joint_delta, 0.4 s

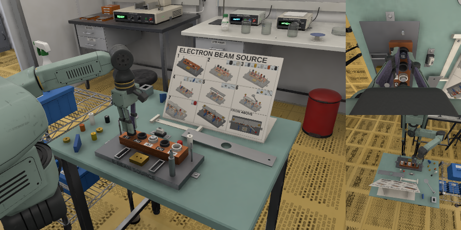R joints -72 105 78 107 72 97 52, 669 124 82, 0 0 -100, 100 -1 0, 18. Torso joints 617. Base. Camera 40 -482 595, 72 49 -49, 54 -84 -5

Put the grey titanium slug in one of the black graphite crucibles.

R500496505503505496499497 B500500500
